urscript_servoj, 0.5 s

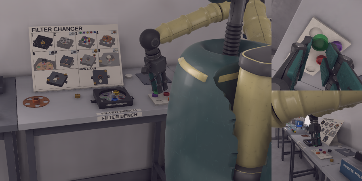R joints 117 39 67 129 100 90 -9, 544 -136 76, 2 -29 -96, 100 6 0, 26. Torso joints 481. Base. Camera -641 756 717, 76 -50 -41, -53 -85 4
servoj([2.0380, 0.6815, 1.1722, 2.2552, 1.7490, 1.5750, -0.1544])
rq_move(195)
set_torso([0.481])
set_base([0.000, 0.000, 0.0000])

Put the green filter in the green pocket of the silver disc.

servoj([2.0050, 0.4700, 1.2189, 2.0498, 1.8080, 1.5729, -0.1552])
rq_move(206)
set_base([0.000, 0.000, -0.0003])
